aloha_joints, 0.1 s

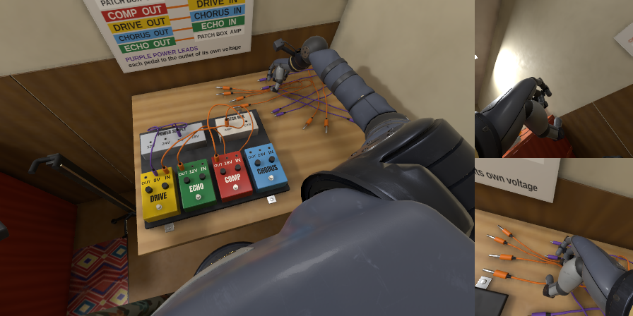R joints 13 52 -1 79 59 -61 26, 550 -504 42, 6 40 -91, 88 -46 -15, 30, tips 16 15 110, 16 76 108, 6 43 75, -10 40 66, -21 39 59. L joints -5 42 1 139 -10 -41 49, 522 285 297, 86 0 -51, -51 0 -86, 33, tips 16 -14 110, 15 -80 110, 6 -43 74, -10 -40 66, -21 -39 60. Torso joints 726. Base. Head -35 60. Camera 104 -38 600, 40 -28 -87, -58 -82 0
[-0.087, 0.726, 0.015, 2.423, -0.182, -0.708, 0.859, 0.35, 0.016, -0.014, 0.110, 0.015, -0.080, 0.110, 0.006, -0.043, 0.074, -0.010, -0.040, 0.066, -0.021, -0.039, 0.060, 0.230, 0.909, -0.014, 1.371, 1.037, -1.067, 0.461, 0.31, 0.016, 0.015, 0.110, 0.016, 0.076, 0.108, 0.006, 0.043, 0.075, -0.010, 0.040, 0.066, -0.021, 0.039, 0.059, 0.726, 0.000, 0.000, 0.000, -0.615, 1.055]

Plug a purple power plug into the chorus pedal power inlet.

[-0.086, 0.726, 0.014, 2.422, -0.182, -0.708, 0.859, 0.34, 0.016, -0.014, 0.110, 0.015, -0.081, 0.110, 0.006, -0.043, 0.074, -0.010, -0.040, 0.065, -0.021, -0.039, 0.060, 0.280, 0.905, -0.019, 1.301, 1.082, -1.058, 0.369, 0.16, 0.017, 0.025, 0.107, 0.018, 0.067, 0.108, 0.006, 0.044, 0.075, -0.010, 0.040, 0.065, -0.021, 0.039, 0.059, 0.726, 0.000, 0.000, 0.000, -0.615, 1.055]
